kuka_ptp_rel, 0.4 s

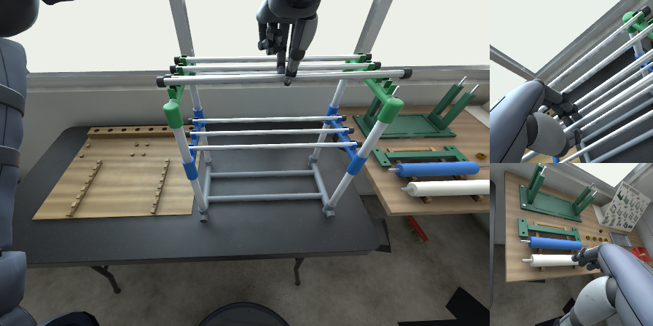R joints 98 97 -67 130 -103 96 -124, 381 -440 343, 0 0 -100, 88 -48 0, 96, tips 15 -12 123, 21 106 124, 4 106 125, -13 107 122, -28 104 102. L joints 124 12 -86 94 87 -98 88, 485 -32 443, 0 1 -100, -99 -13 0, 7, tips 15 -35 124, 24 -57 125, 6 -58 125, -10 -43 56, -22 -41 51. Torso joints 641. Base. Head 6 49. Camera 128 8 610, 66 6 -75, 10 -100 0

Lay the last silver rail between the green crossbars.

R: PTP_REL {A1 0.00, A2 -0.05, A3 0.01, A4 0.02, A5 -0.01, A6 0.05, A7 0.04}
L: PTP_REL {A1 -0.86, A2 -0.25, A3 -0.85, A4 0.98, A5 -0.76, A6 0.03, A7 1.04}
L: GRIP(0.0)
